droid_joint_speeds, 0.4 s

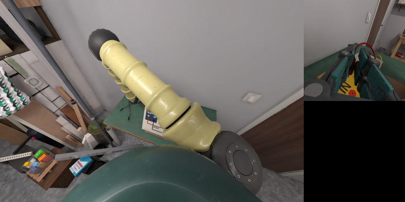R joints 110 -11 -11 104 -51 -75 -10, 556 -432 171, -47 -87 -13, -88 48 -7, 12. Torso joints 829. Base. Head -34 49. Camera 116 -43 815, 55 -37 -75, -55 -83 0

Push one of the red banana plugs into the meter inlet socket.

[-0.20, 0.06, 0.10, -0.13, -0.07, -0.27, 0.04, 1.00, 0.002, 0.000, 0.000, 0.000, 0.00, 0.00]
